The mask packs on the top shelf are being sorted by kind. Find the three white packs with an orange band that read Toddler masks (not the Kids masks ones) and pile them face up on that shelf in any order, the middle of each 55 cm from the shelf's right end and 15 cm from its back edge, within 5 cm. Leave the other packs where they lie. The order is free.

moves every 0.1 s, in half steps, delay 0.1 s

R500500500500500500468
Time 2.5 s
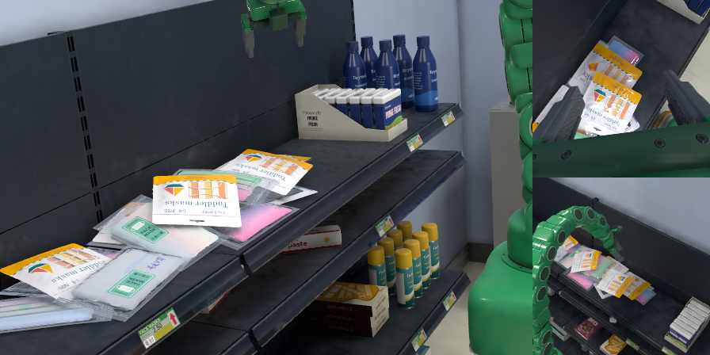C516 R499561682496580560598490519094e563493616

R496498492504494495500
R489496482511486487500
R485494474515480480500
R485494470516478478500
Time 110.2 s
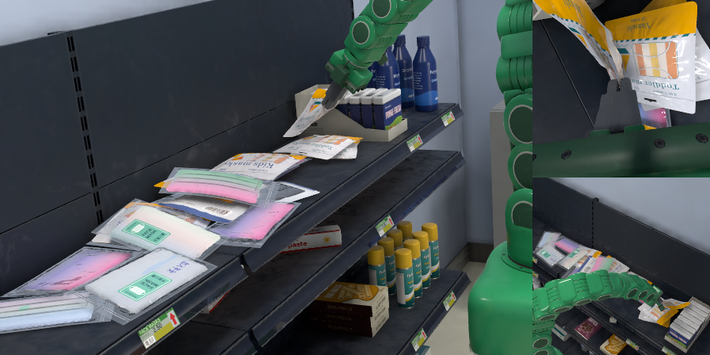C516 R527608740451577541559564451002e601516674

R527550482
R522550486
R516544491
R511540493
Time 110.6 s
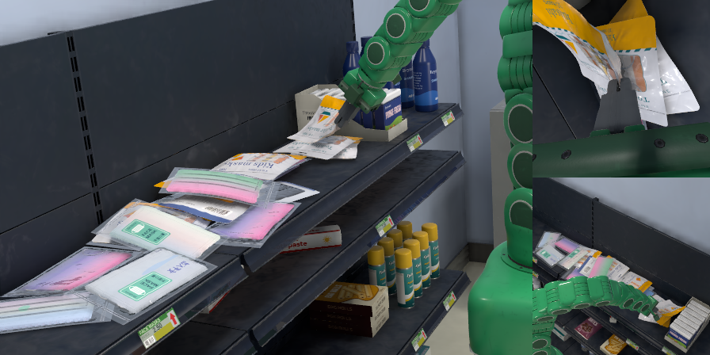C516 R533618736450577541559564451002e604521675

R506522496
hold
R499498502
hold
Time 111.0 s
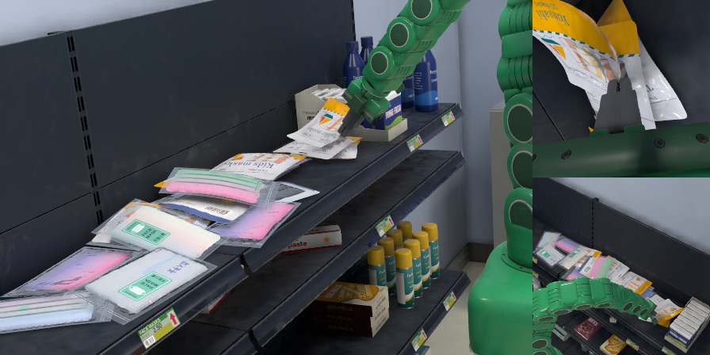C516 R534623735451577541559564451002e604523676

hold
hold
hold
hold
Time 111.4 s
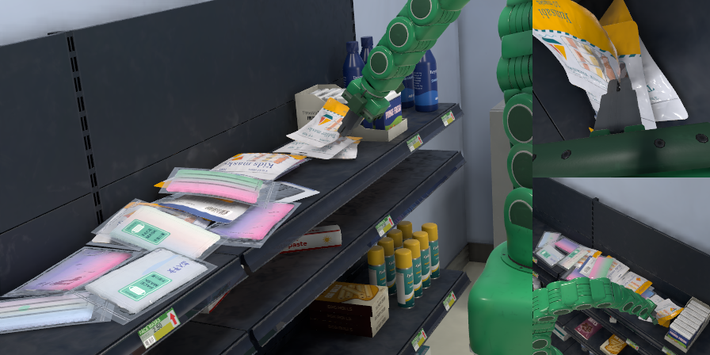C516 R534623736451577541559564451002e604523676

hold
hold
hold
hold
hold
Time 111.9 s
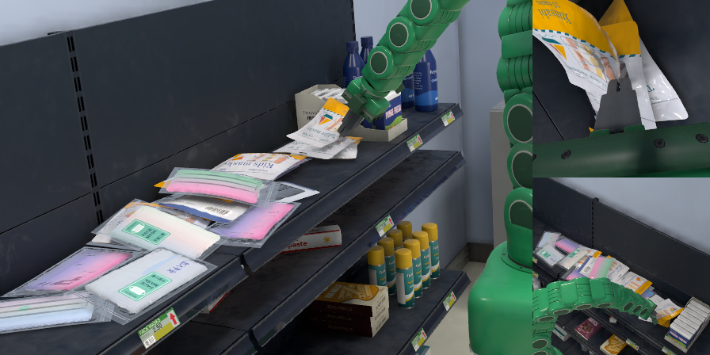C516 R534623736451577541559564451002e604523676

hold
hold
hold
hold
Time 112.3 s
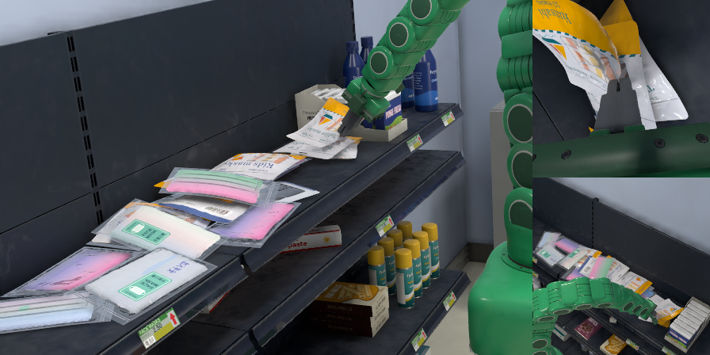C516 R534623736451577541559564451002e604523676

hold
hold
hold
hold
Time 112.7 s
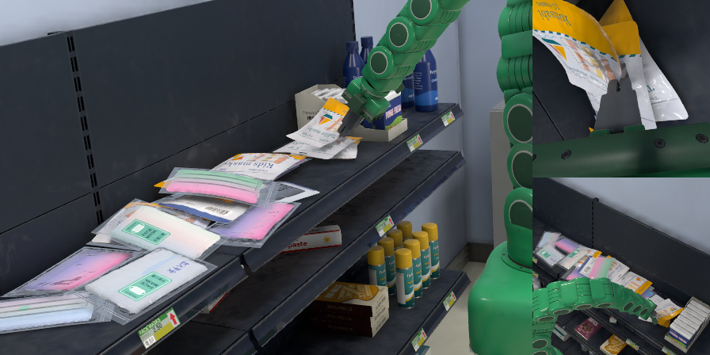C516 R534623736451577541559564451002e604523676

hold
hold
hold
hold
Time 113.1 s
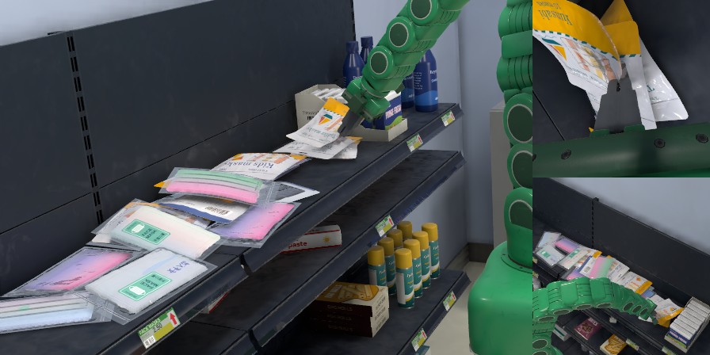C516 R534623736451577541559564451002e604523676

hold
hold
hold
hold
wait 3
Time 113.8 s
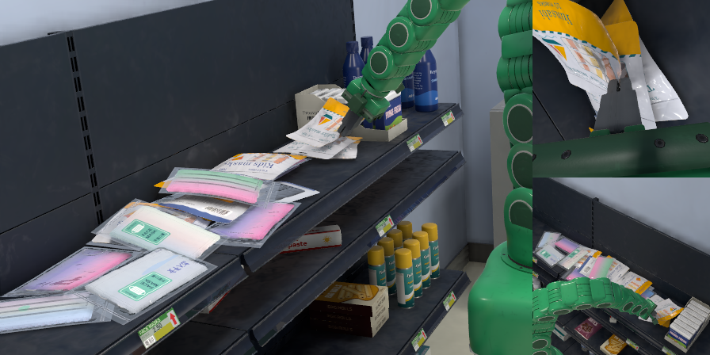C516 R534623736451577541559564451002e604523676

hold
hold
hold
hold
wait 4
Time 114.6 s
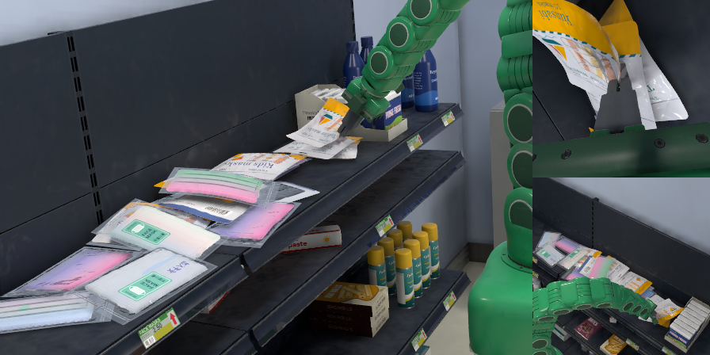C516 R534623736451577541559564451002e604523676

hold
hold
hold
hold
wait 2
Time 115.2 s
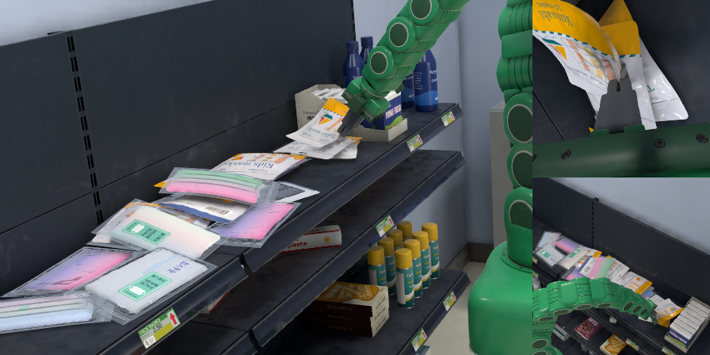C516 R534623736451577541559564451002e604523676

hold
hold
hold
hold
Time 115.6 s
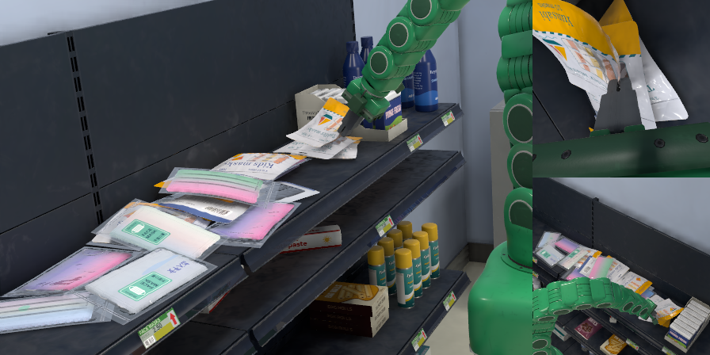C516 R534623736451577541559564451002e604523676

hold
hold
hold
hold
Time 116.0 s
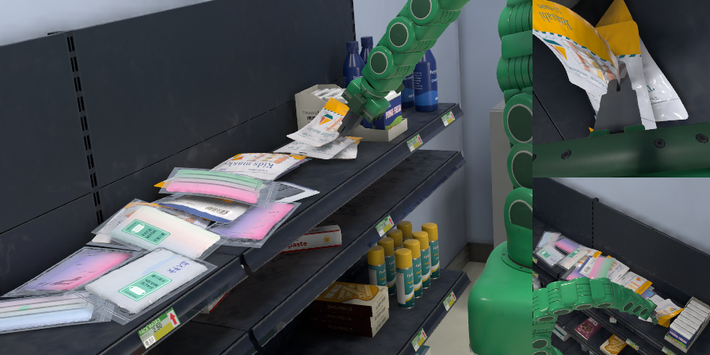C516 R534623736451577541559564451002e604523676

hold
hold
hold
hold
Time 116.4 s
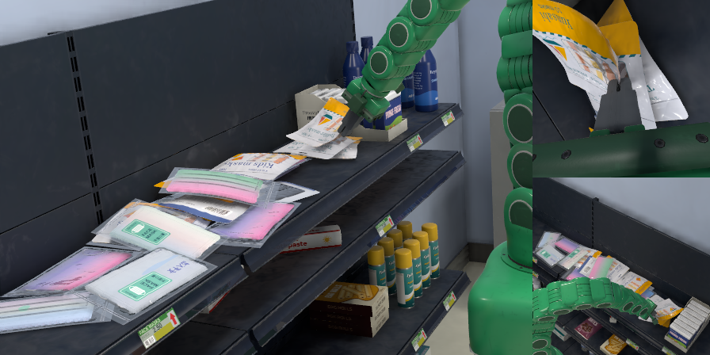C516 R534623736451577541559564451002e604523676

hold
R500492494500486500500
R501486490500474500500
R501488490500470500500
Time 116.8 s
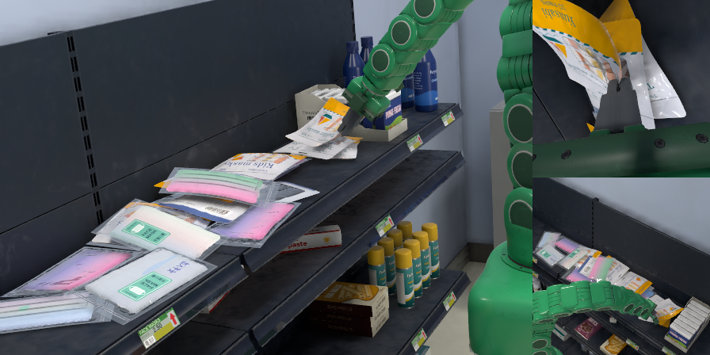C516 R534621735448577537562564455002e607524677

R499494489500470500500
R497500489501470498500e547538524
R495506490499470497500e535538527
R496510492499472497500
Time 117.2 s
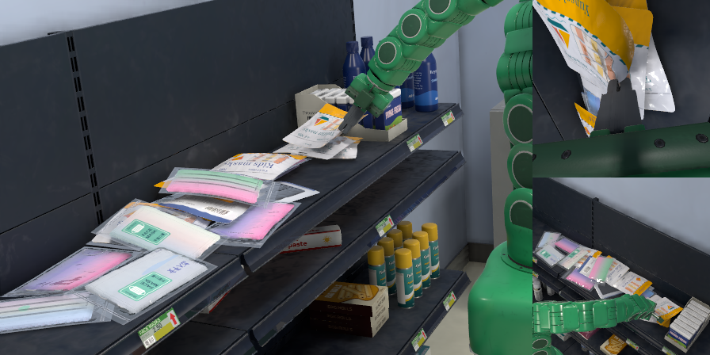C516 R534620732441577525571564471002e620531683

R496512492499478497500
R497508495499488497500
hold
R500500500500500500500
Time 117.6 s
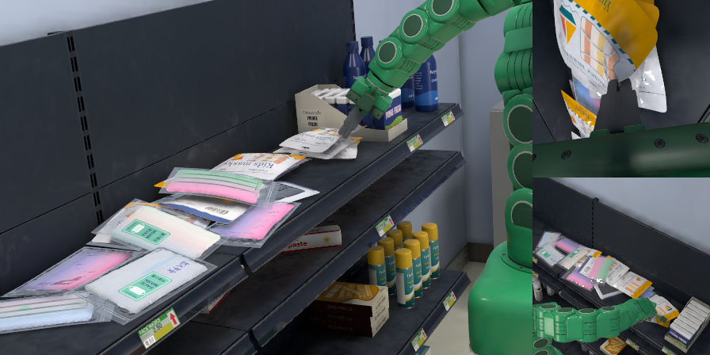C516 R533622731439578516575563480002e624538687

hold
hold
hold
hold
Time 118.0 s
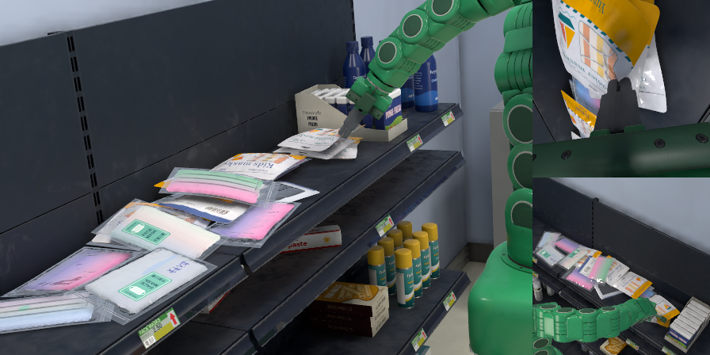C516 R533622731439578516575563480002e624538687

hold
hold
hold
hold
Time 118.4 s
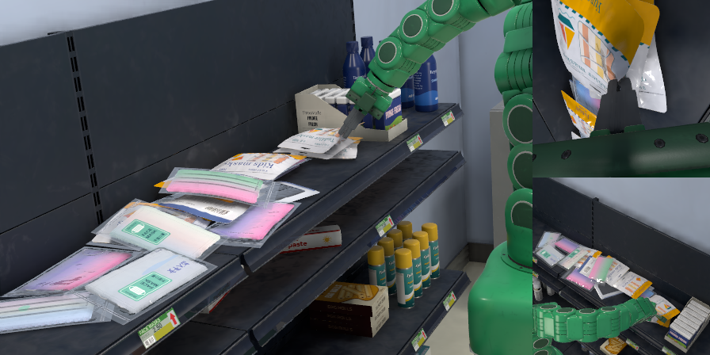C516 R533622731439578516575563480002e624538687

hold
hold
hold
hold
